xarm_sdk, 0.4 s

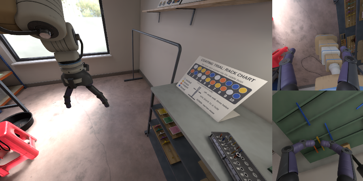R 53 -760 860, 0 0 -100, 97 -25 0, 13, tips 0 -15 130, 0 15 131. L 400 177 1058, 0 0 -100, 0 -100 0, 126, tips 0 75 146, 0 -74 147. Base. Head -2 36. Camera 111 -6 1334, 81 -2 -59, -3 -100 0
right.set_servo_cartesian([52.6, -759.9, 860.2, 179.8, -0.2, 75.4])
right.set_gripper_position(87)
right.move_thumb(0.0, -14.9, 129.6)
right.move_index(0.0, 14.6, 130.9)
left.set_servo_cartesian([399.6, 177.0, 1058.2, -179.9, 0.1, 0.0])
left.set_gripper_position(850)
left.move_thumb(0.0, 74.5, 146.0)
left.move_index(0.0, -74.0, 146.6)
base.move(0.0, 0.0, 0.0)
head.move(-1.8, 36.2)

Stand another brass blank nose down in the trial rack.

right.set_servo_cartesian([54.8, -761.3, 841.2, 180.2, 0.3, 75.9])
right.set_gripper_position(88)
right.move_index(0.0, 14.8, 131.0)
left.set_servo_cartesian([399.7, 176.8, 1058.2, -179.9, 0.1, 0.0])
base.move(0.1, 0.0, 0.0)
